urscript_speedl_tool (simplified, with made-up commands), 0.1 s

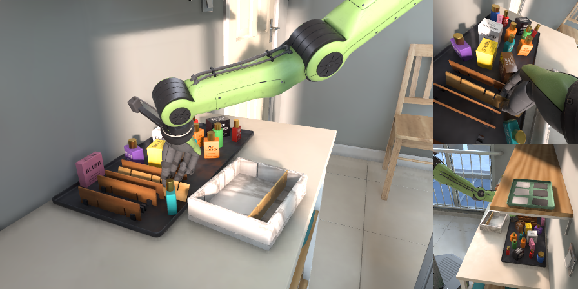R -112 368 623, -33 94 -11, 41 25 88, 8, tips 15 35 124, 23 58 126, 6 59 125, -10 40 66. Base. Camera 1189, -1 41 91, 100 1 0

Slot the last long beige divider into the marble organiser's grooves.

speedl(in_tool([0.000, 0.000, 0.000, 0.00, 0.00, 0.00]), a=5)
rq_move(255)
set_thumb([0.000, 0.010, 0.000])
set_index([0.000, 0.000, 0.000])
set_middle([0.000, 0.000, 0.000])
set_ring([0.000, 0.000, 0.000])
set_base([0.000, 0.000, 0.00])
